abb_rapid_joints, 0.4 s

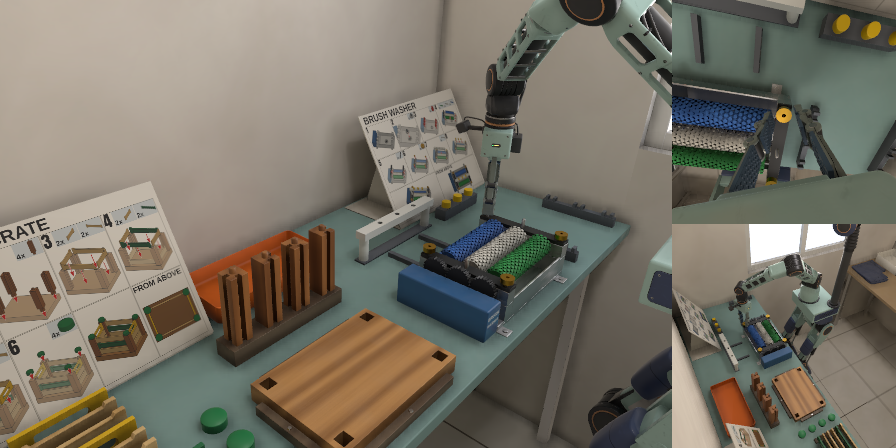R joints -34 45 -55 110 47 51 111, 486 -63 119, 0 -2 -100, 41 -91 1, 36. Torso joints 385. Base. Camera -48 1045 654, 60 -66 -45, -74 -68 0
MoveAbsJ [-34.1,45.1,-54.7,110.2,47.0,50.6,110.8], vmax, fine, tool0;
g_MoveTo 36.1;
Set_torso [385.3];
Set_base [0.0,0.0,0.0];

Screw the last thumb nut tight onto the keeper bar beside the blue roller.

MoveAbsJ [-25.5,38.6,-42.2,110.5,35.7,44.6,64.7], vmax, fine, tool0;
